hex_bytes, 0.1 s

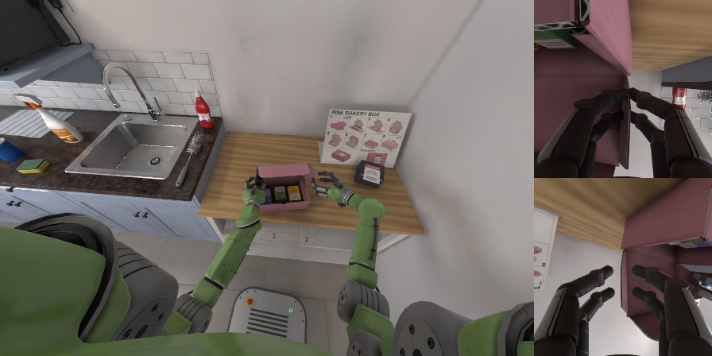R 233 657 488, -52 35 78, -78 18 -60, 26, tips 18 -21 147, 18 21 147, -18 21 147, -18 -21 147. L -49 678 494, 6 29 95, -100 -1 7, 0, tips 19 13 144, 18 0 143, -18 -4 144, -18 8 145. Base. Camera 1600, 0 80 60, 100 0 0

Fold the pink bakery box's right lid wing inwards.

7EF7F48A9800800800CBA800800800800800800800800800800800800800800800800800800FFF80080080080080080080080E7F2800800800800800800
